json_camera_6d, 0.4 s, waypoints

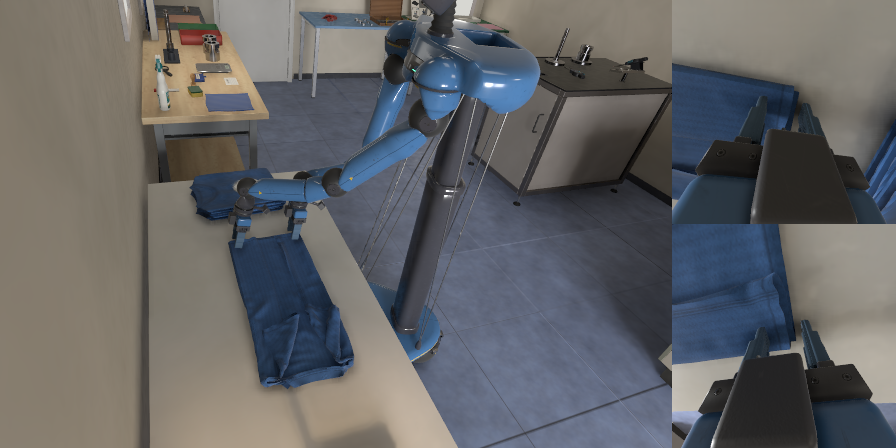R -167 31 1668, -21 83 51, -34 -55 76, 47. L -368 61 1596, -27 83 48, -34 -55 76, 47. Base. Camera 1061, 10 -79 -60
{"right": {"position": [-0.167, 0.031, 1.668], "rotation": [-0.917, 0.010, -0.399, -0.337, -0.555, 0.761], "gripper": 0.047}, "left": {"position": [-0.368, 0.061, 1.596], "rotation": [-0.901, -0.047, -0.431, -0.336, -0.551, 0.764], "gripper": 0.047}, "base": [0.000, 0.000, 0.000]}

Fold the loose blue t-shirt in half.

{"right": {"position": [-0.168, 0.035, 1.670], "rotation": [-0.917, 0.010, -0.399, -0.338, -0.554, 0.761], "gripper": 0.047}, "left": {"position": [-0.367, 0.064, 1.598], "rotation": [-0.901, -0.047, -0.431, -0.336, -0.551, 0.764], "gripper": 0.047}, "base": [0.000, 0.000, 0.000]}
